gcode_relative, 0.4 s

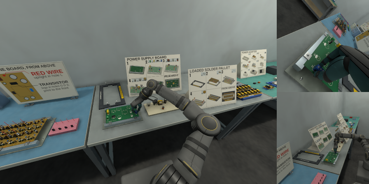R 451 38 41, 0 3 -100, 1 100 3, 6, tips 12 25 105, 13 50 106, 6 37 54. Base. Camera 24 135 528, 78 -21 -60, -26 -97 0

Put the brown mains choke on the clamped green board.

G91 G1 X5.2 Y-8.5 Z18.4 A0.3 B-1.1 C-4.5 S15.5
M100 (thumb) -0.2 -4.8 0.1
M100 (index) -0.9 8.5 0.0
M100 (middle) 0.1 0.0 6.3
